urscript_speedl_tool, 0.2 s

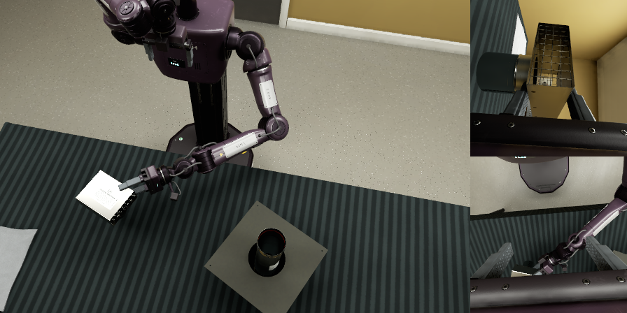R -190 922 848, 0 100 0, 98 0 -20, 110. L -362 1238 558, -91 1 -41, -1 -100 0, 52. Camera 2319, 0 87 49, 100 0 0

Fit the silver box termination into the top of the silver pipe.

speedl(in_tool([0.002, 0.000, 0.000, 0.00, 0.00, 0.00]), a=5) # right
rq_move(0) # right
speedl(in_tool([0.103, 0.194, -0.102, 0.00, 0.22, -0.01]), a=5) # left
rq_move(177) # left
